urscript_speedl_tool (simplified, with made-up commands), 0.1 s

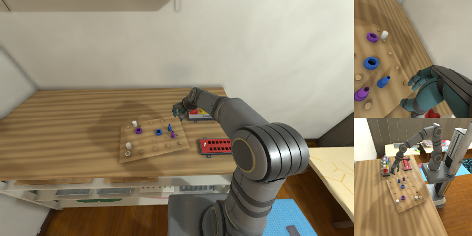R 9 490 484, 0 100 1, -59 0 80, 29, tips 13 18 105, 20 60 105, 5 60 105. Base. Camera 583, 0 72 70, 100 0 0

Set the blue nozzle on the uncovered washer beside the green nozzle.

speedl(in_tool([0.086, 0.024, 0.033, -0.01, -0.03, -0.10]), a=5)
rq_move(164)
set_thumb([0.000, 0.000, 0.000])
set_index([0.000, 0.000, 0.000])
set_middle([0.000, 0.000, 0.000])
set_base([0.000, 0.000, 0.00])
